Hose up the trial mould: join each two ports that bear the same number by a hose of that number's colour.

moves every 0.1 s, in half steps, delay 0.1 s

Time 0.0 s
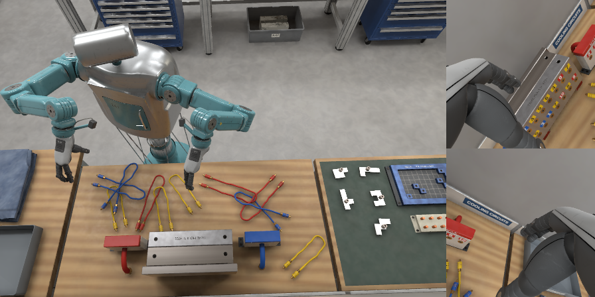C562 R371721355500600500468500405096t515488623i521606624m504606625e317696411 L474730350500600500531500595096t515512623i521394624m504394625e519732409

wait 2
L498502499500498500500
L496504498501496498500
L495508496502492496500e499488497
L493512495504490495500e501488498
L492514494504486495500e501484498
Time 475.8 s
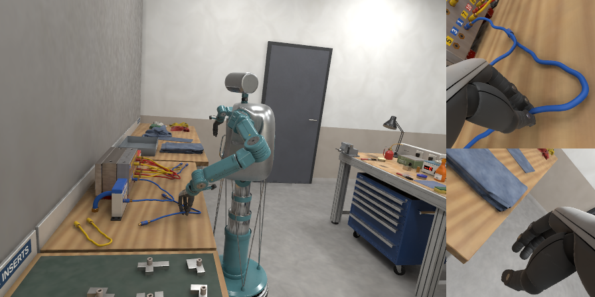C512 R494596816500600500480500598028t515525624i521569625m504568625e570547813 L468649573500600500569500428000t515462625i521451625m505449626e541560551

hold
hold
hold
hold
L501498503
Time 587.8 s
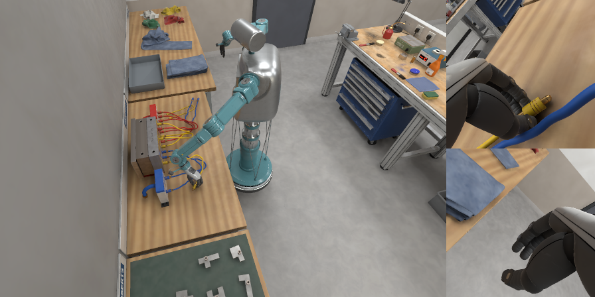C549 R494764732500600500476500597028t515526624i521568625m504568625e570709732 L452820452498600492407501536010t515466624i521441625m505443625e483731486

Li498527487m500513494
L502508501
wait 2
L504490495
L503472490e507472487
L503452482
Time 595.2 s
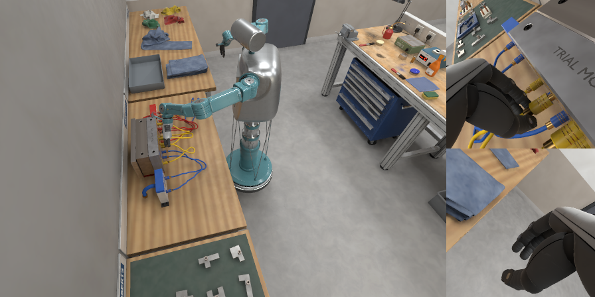C549 R494764732500600500476500597028t515526624i521568625m504568625e570709732 L407785506483599499477497597009t515466625i521441626m504443626e468711500

Lt500500499m500507499
L500500500t501489497i500506498m501505497
Lt503471489i499517493m501510494
Lt505458478i498526487m501514491
Lt506456474i498528485m501517490
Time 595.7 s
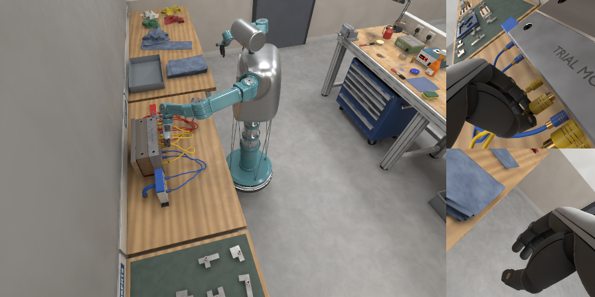C549 R494764732500600500476500597028t515526624i521568625m504568625e570709732 L407785506483599499477497597006t515464624i521443625m504444626e468711499

hold
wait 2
Lt506460477i499527486m503516491
Lt505466483i499523490m503514493
L499498502502500494500t504472488i499518493m503512495
L496494502504500484500t503476491i500516494m503511495
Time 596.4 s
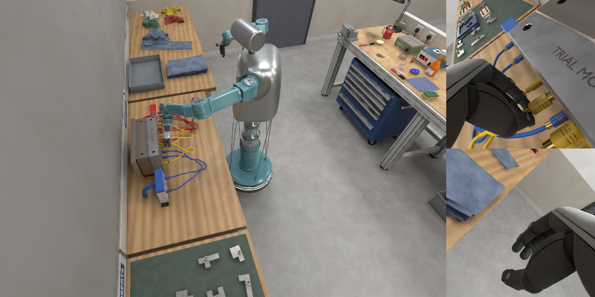C549 R494764732500600500476500597028t515526624i521568625m504568625e570709732 L406785506485599500477497597006t515463624i520443625m503443626e468711500

L492492501504500484500t503471488i500519492m501513494
L487494501t504467485i500522490m501515493
L480494500502500501500t505463481i497525488m501517492
L476494500t506459477i498528486m502518490
L472494497499502504500t507456474i499530484m502519490
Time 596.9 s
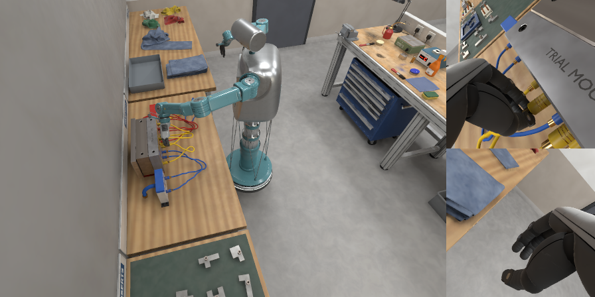C549 R495764732500600500476500597028t515526624i521568625m504568625e570709732 L406784506493600502476496597005t514463624i520442626m502443627e466712504

L467492498500502507500
L467492498i499531484
Lm500520489
L477498501e498490503
L495502504500502503500
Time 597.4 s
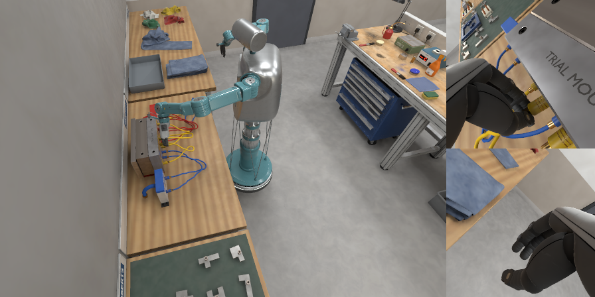C549 R495764732500600500476500597028t515526624i521568625m504568625e570709732 L405784506492600502476496597005t513462624i520442626m505443627e466712504

L502504504500500500500
L502504504
hold
hold
hold
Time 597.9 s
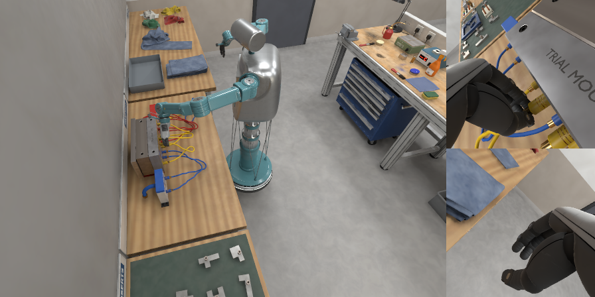C549 R494764732500600500476500597028t515526624i521568625m504568625e570709732 L406784506492600502476497597005t513462624i521443626m505443627e466711503

L490498503502498501500
L482496502502496501500
L474494498500494503500
L468492499499494504500
L468492499
hold
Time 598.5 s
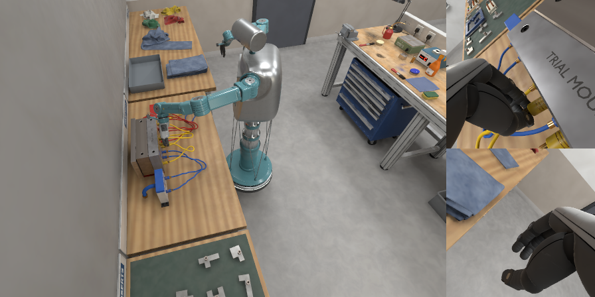C549 R495764732500600500476500597028t515526624i521568625m504568625e570709732 L405784506493600501471497595005t513462624i520443626m504443627e465712507

hold
hold
hold
L477496498501502506500
hold
L474496498
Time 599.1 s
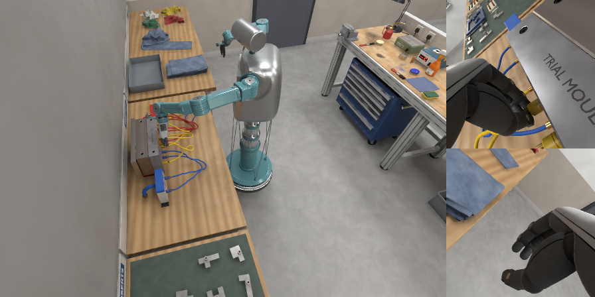C549 R495764732500600500476500597028t515526624i521568625m504568625e570709732 L404784506493600502471496596005t513462624i520443626m504443627e464712507

L470496498500500507500
L470496498500496507500
L468494499501492506500
L470494498502500501500
L469494495501510498500
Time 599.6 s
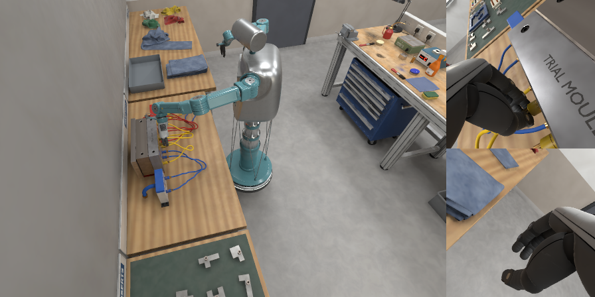C549 R495764732500600500476500597028t515526624i521568625m504568625e570709732 L404784506494600502467496594005t513462624i520442626m504443627e463713509

L472494495501516506500
L475494494498516513500
L474496496497506518500
L472496497498496516500
L471496496500494507500
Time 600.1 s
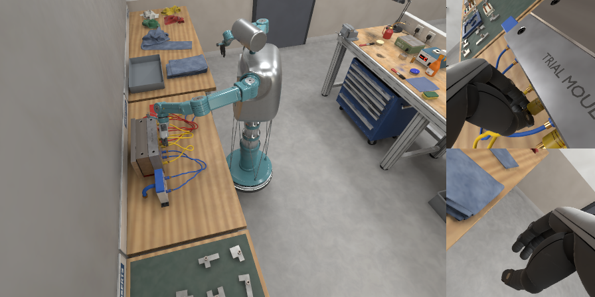C549 R495764732500600500476500597028t515526624i521568625m504568625e570709732 L404784506490599501472496596005t513462624i520442626m504443627e465712506

L470494498502498501500
hold
hold
L471494496501502506500
hold
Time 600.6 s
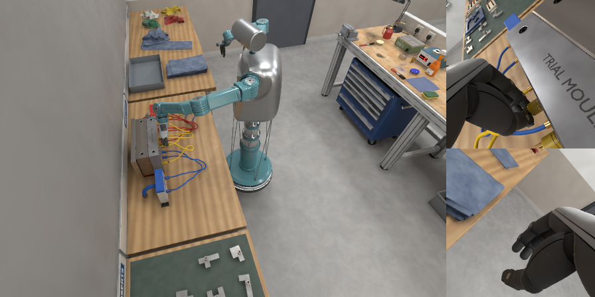C549 R495764732500600500476500597028t515526624i521568625m504568625e570709732 L404784506492600502471496595005t513462624i520442626m504443627e464713507

hold
L480496498499502504500
L490498497
L498500499500502500500
L504500501
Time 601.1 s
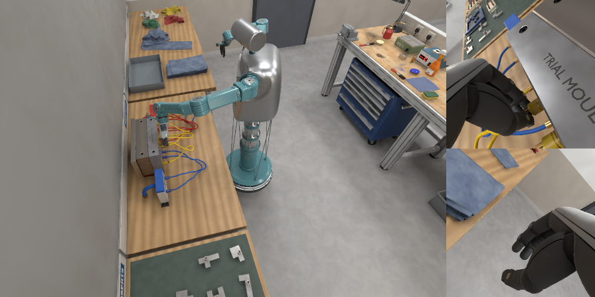C549 R495764732500600500476500597028t515526624i521568625m504568625e570709732 L404784506493600502471496596005t513462624i520443626m504443627e465712506

L504500501
L503500502500500500500
L503500502
hold
Lt508457475
L500500500t506468484i499522489m500513492
L500498500t503492496i500504497m500499497
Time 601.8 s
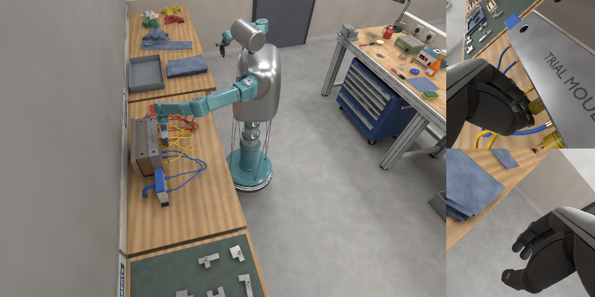C549 R494764732500600500476500597028t515526624i521568625m504568625e570709732 L405784506492600502471496596005t513463624i521443626m505443627e465712505

L510478503t502510500i501491499m500490498e504480491
L525458506t502513500i502489500m500489499
L553446509496502499500t501514500i501489500m500490499
L579452507494506498500t500507500i500494500m500496500
L597460489497518498500i500499500
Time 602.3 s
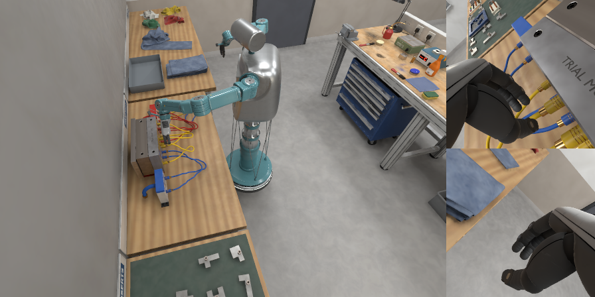C549 R494764732500600500476500597028t515526624i521568625m504568625e570709732 L412776507493600500472498596029t515475624i522431625m504431625e470705497

L608464467498532496500t500499500e586476404
L615470450499542494500e607486400
L615478443500546493500
L612482440500546493500
L609484441499546494500
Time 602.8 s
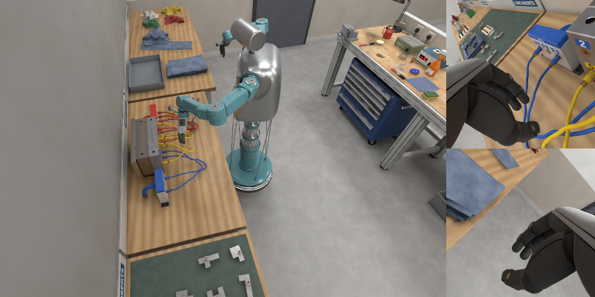C549 R494764732500600500476500597028t515526624i521568625m504568625e570708732 L441768497496600500505500600029t515475624i521431625m504431625e500705472

L608486442501546496500
L603488446501544496500e679576474
L579490451498536496500e648568496
L551494463498526496500e602550509
L524496478e551520507
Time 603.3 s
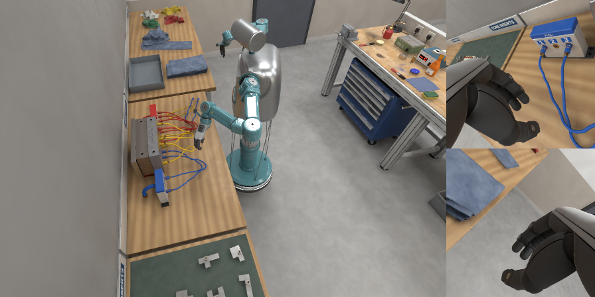C549 R495764732500600500476500597028t515526624i521568625m504568625e570709732 L465764482499600500541500591029t515475624i521431625m504431625e540720466

L509500491500504497500
hold
hold
hold
B501505504
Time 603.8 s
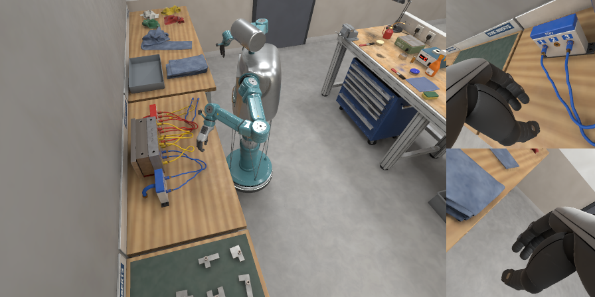C549 R494764732500600500476500597028t515526624i521568625m504568625e570709732 L467764481500600500544500590029t515475624i521431625m504431625e542721466

B501513511
B502522519
B503531526
B503540533
B503547540
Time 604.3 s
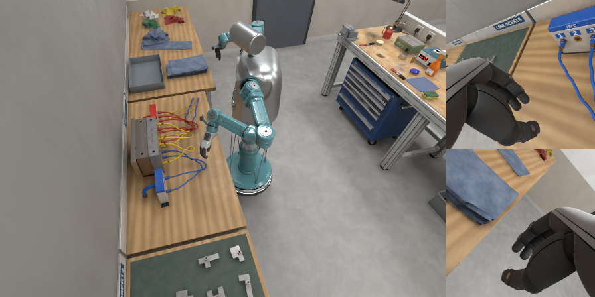C549 R482764714500600500468500595028t515526624i521568625m504568625e557709720 L474764462500600500537500593029t515475624i521431625m504431625e550721453

B504553545
B504559549
B504563553
B503566556
B503568558
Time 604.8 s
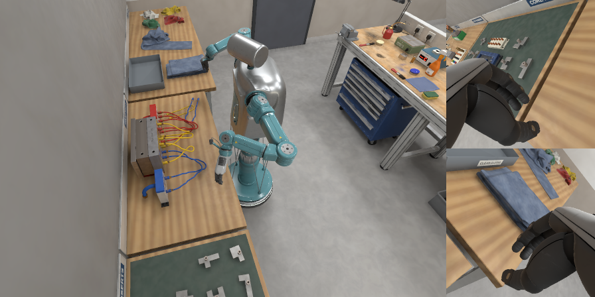C549 R457764666500600500451500587028t515526624i521568625m504568625e530709686 L498764417500600500519500598029t515475624i521431625m504431625e574721423

B504569558
B504568558
B504566556
B503563554
B503559550
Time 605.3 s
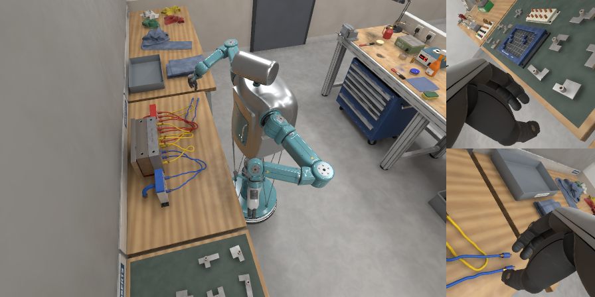C549 R441764608500600500433500574028t515526624i521568625m504568625e507709644 L534764374500600500497500600029t515475624i521431625m504431625e607721396

B503554546
B503548540
B503540534
B503532527
B502523520
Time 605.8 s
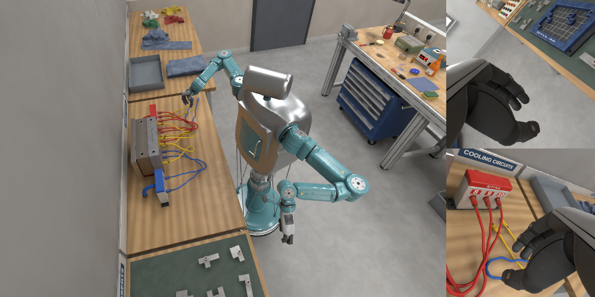C549 R437764568500600500423500564028t515526624i521568625m504568625e498709613 L564764349500600500483500598029t515475624i521431625m504431625e633721382

B502514513
B501506506
hold
hold
hold
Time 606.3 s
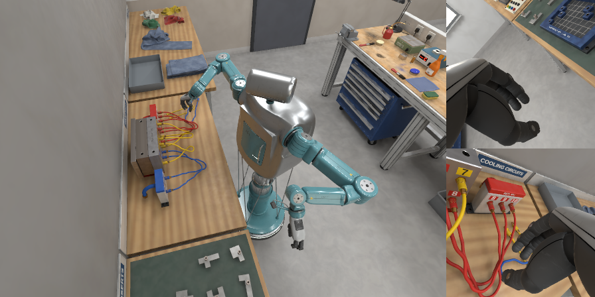C549 R437764562500600500422500562028t515526624i521568625m504568625e497709608 L569764347500600500480500598029t515475624i521431625m504431625e637721381

hold
hold
hold
hold
R485512521499504502500
R467524543499508502500
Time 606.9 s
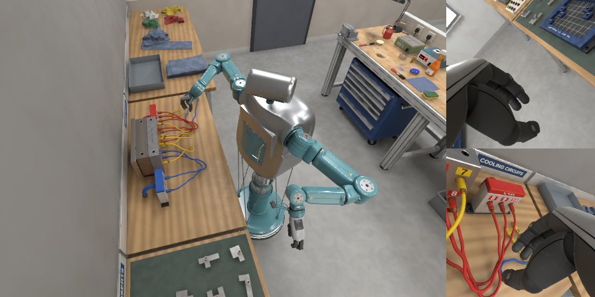C549 R437764562500600500422500562028t515525624i521568625m504568625e497709608 L569764347500600500480500598029t515475624i521431625m504431625e637721381

R451532568499512502500
R439536582498516503500
R433536590496516505500
R432532591496516505500e494508498
R429524595498518506500
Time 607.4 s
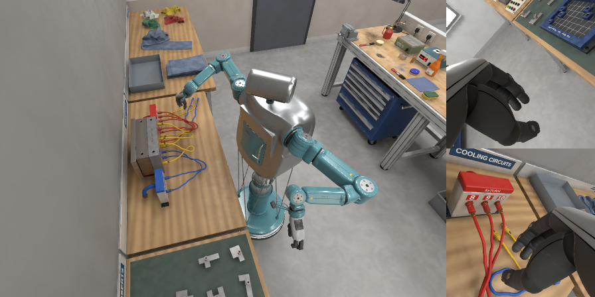C549 R422773582498600498430500571028t515525624i521568625m504568625e498708608 L569764346500600500480500598029t515475624i521431625m504431625e637721380

R429518595498518506500
R429520595498518506500
R432524591498516506500
R438532579499514504500
R448542566499512504500
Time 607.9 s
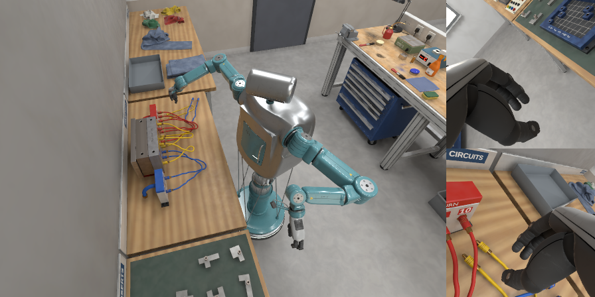C549 R404779606493600496442500581028t515525624i521568625m504568625e489710605 L569764347500600500480500598029t515475624i521431625m504431625e637721381

R460554552499510504500
R467562543499510504500
R476560530
R483548520500504503500
R493526510
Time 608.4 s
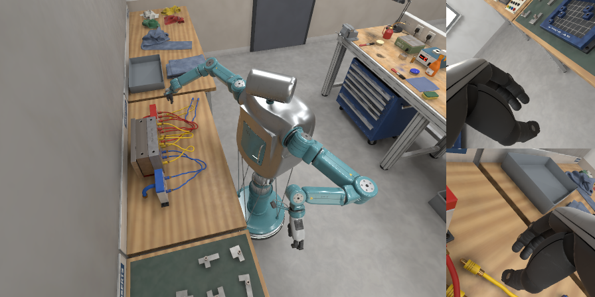C549 R395793618491599495448499586028t515525624i521568625m504568625e478713598 L569764347500600500480500598029t515475624i521431625m504431625e637721381

R498510503
hold
hold
hold
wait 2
R490526493500498500500
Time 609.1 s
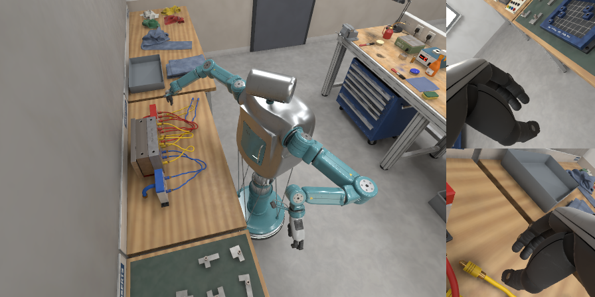C549 R394795619490599496449499586028t515525624i521568625m504568625e477714598 L569764347500600500480500598029t515475624i521431625m504431625e637721380

R481552486500496500500
R479564485501496498500
R486562492
R492558494502498501500e464528461
R495556496e470532463
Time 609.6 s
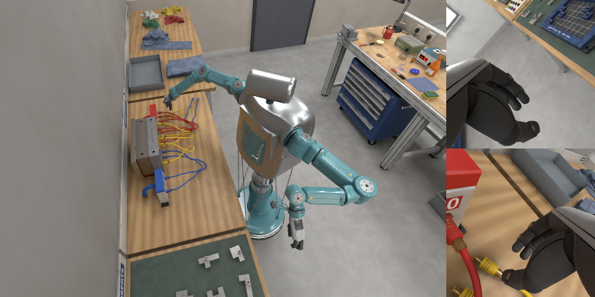C549 R391809616491599496447499585028t515525624i521568625m504568625e467721589 L569764346500600500480500598029t515475624i521431625m504431625e637721380

R492552497e475538462
R496548499
R497528498500500500500
R500510500
Rt500503500i500498500m500498500
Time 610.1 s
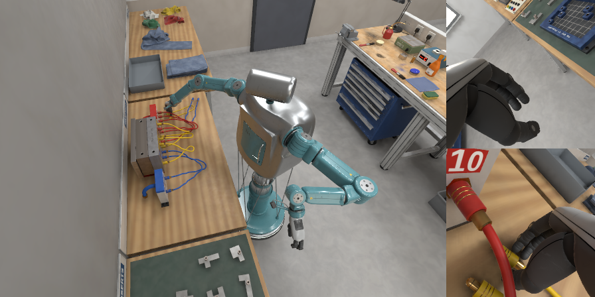C549 R390819616490599496447498585028t515525624i521568625m504568625e464728582 L569764346500600500480500598029t515475624i521431625m504431625e637721380

Rt500505500i500496500m500496500
R500504500
Rt500506500i500496500m500496500
Rt500505500i500496501m500496501
Rt500506499i500496500m500496500
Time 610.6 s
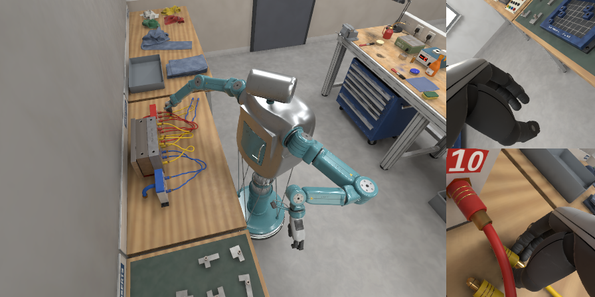C549 R390819615490599496447498584021t515528625i521564625m504563625e464728582 L569764346500600500480500598029t515475624i521431625m504431625e637721380

Rt500507499i500495500m500495500
Rt500501500i500495500m500495501
Ri500499500m500496501
Rt501507498i499494498m500499499
Rt502524492i499485494m500495497
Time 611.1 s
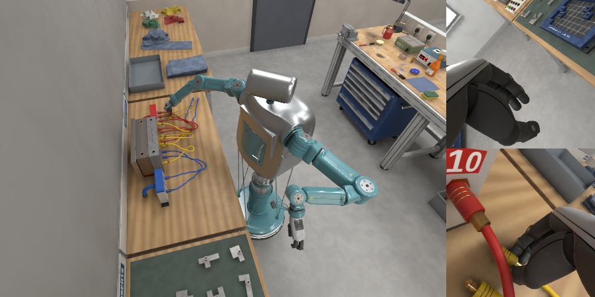C549 R389819616490599496447498585014t515530625i522561626m504558626e464728582 L569764346500600500480500598029t515475624i521431625m504431625e637721380

Rt504537483i498477490m500490495
Rt505540479i498474487m501488494
R500506500i499472487
Rm501488494
R500508500
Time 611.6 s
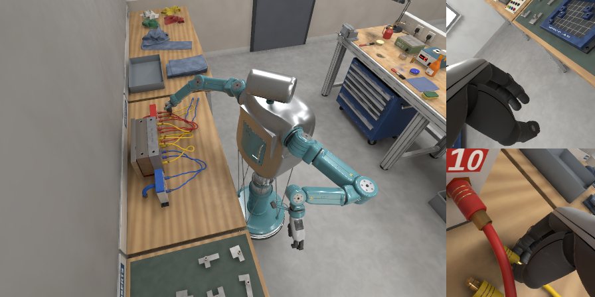C549 R390820616490599496447498585010t515534624i521560626m505558624e464728582 L569764346500600500480500598029t515475624i521431625m504431625e637721380

Rt505539480m500487494
hold
hold
R504498505
R506490512
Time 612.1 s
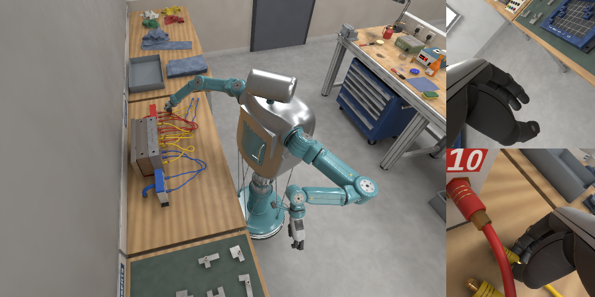C549 R390819616490599496447498584010t515534624i521560626m505558624e464728582 L569764346500600500480500598029t515475624i521431625m504431625e637721380

R509486521
R511486523
R508492516
hold
R500500500
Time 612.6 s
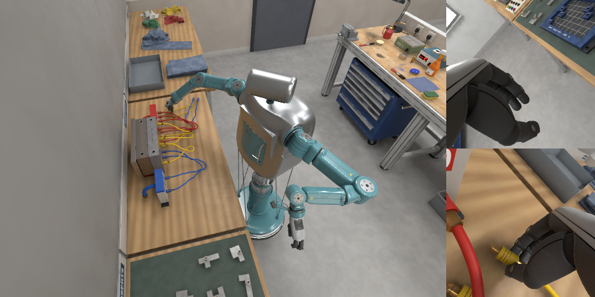C549 R392817620490599496446498584010t515534624i521560626m505558625e466726585 L569764347500600500480500598029t515475624i521431625m504431625e637721380

hold
hold
hold
R500476500
R500452500
R503436502
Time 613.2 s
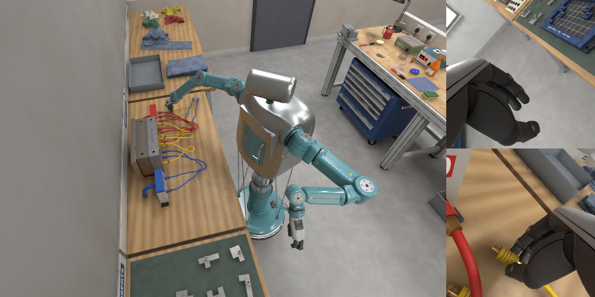C549 R392812620490599496447498585010t515534624i521560626m505558625e467722588 L569764347500600500480500598029t515475624i521431625m504431625e637721380

R504430501
R504416501498498499500
R504404501496498499500
R505394504493494503500
R505390504492490504500
